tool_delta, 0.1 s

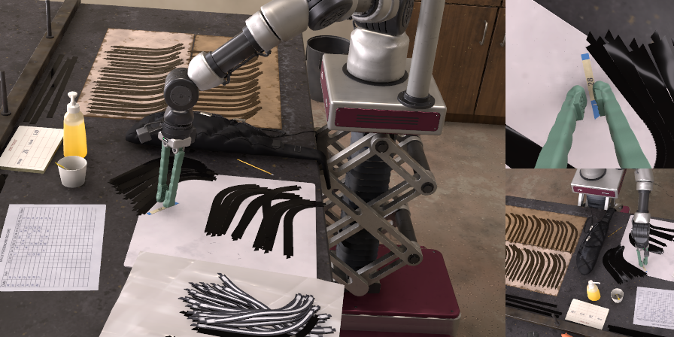R -123 1005 1523, -10 99 -8, -65 -1 76, 8. Camera 1037, 4 52 86, 100 -7 0

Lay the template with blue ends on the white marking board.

R499501505500500500501
